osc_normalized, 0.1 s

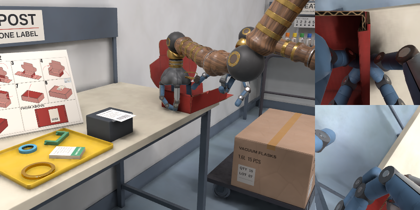R 466 81 942, 13 61 -78, 98 2 18, 175, tips 0 -80 179, -25 0 112, 0 115 177, 17 0 147. L 660 104 862, 0 0 -100, -64 77 0, 9, tips 0 14 172, 15 -3 170, 4 -15 170, -11 2 172. Base. Camera -37 1197 1264, 56 -78 -29, -81 -59 0

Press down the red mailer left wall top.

[0.010, -0.030, -0.008, -0.071, -0.023, 0.075, -0.79, 0.000, 0.000, 0.000, 0.000, 0.000, 0.000, 0.000, 0.000, 0.000, 0.000, 0.000, 0.000, 0.000, 0.000, 0.000, 0.000, 0.000, 0.000, 1.00, 0.000, 0.000, 0.000, 0.000, 0.000, 0.000, 0.000, 0.000, 0.000, 0.000, 0.000, 0.000, 0.000, 0.000, 0.000]
